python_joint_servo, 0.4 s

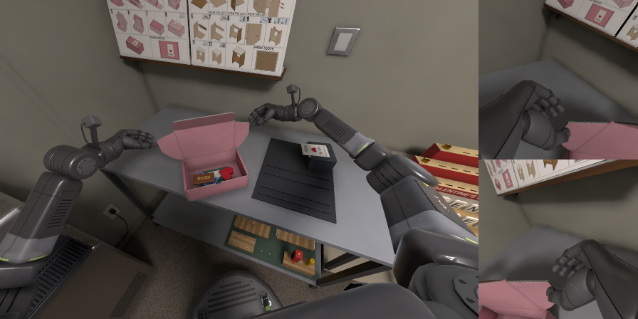R joints 64 46 -55 75 102 -41 30, 640 -194 1005, 4 84 -55, 100 -5 0, 26, tips 15 26 124, 21 66 126, 4 68 126, -12 68 122, -28 71 109. L joints 35 40 -20 107 45 -55 76, 586 198 1006, 36 -76 -55, -91 -42 0, 26, tips 15 -25 125, 21 -67 126, 4 -67 126, -13 -68 121, -28 -70 109. Torso joints 290. Base. Head -12 44. Camera 94 -17 1381, 67 -15 -73, -21 -98 1
right.servo_j([1.120, 0.809, -0.955, 1.301, 1.784, -0.716, 0.519])
right.gripper.move(0.026)
right.move_thumb(0.015, 0.026, 0.124)
right.move_index(0.021, 0.066, 0.126)
right.move_middle(0.004, 0.068, 0.126)
right.move_ring(-0.012, 0.068, 0.122)
right.move_little(-0.028, 0.071, 0.109)
left.servo_j([0.610, 0.705, -0.355, 1.860, 0.787, -0.962, 1.326])
left.gripper.move(0.026)
left.move_thumb(0.015, -0.025, 0.125)
left.move_index(0.021, -0.067, 0.126)
left.move_middle(0.004, -0.067, 0.126)
left.move_ring(-0.013, -0.068, 0.121)
left.move_little(-0.028, -0.070, 0.109)
torso.move(0.290)
base.move(0.000, 0.000, 0.000)
head.move(-0.208, 0.777)

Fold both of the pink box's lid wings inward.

right.servo_j([1.104, 0.803, -0.993, 1.375, 1.699, -0.648, 0.628])
right.gripper.move(0.011)
right.move_thumb(0.015, 0.033, 0.125)
right.move_index(0.021, 0.056, 0.126)
right.move_middle(0.004, 0.058, 0.126)
right.move_ring(-0.012, 0.060, 0.122)
right.move_little(-0.027, 0.063, 0.109)
left.servo_j([0.609, 0.638, -0.391, 1.866, 0.686, -0.976, 1.374])
left.gripper.move(0.011)
left.move_thumb(0.015, -0.035, 0.125)
left.move_index(0.021, -0.057, 0.126)
left.move_middle(0.004, -0.057, 0.126)
left.move_ring(-0.013, -0.060, 0.121)
left.move_little(-0.027, -0.062, 0.109)
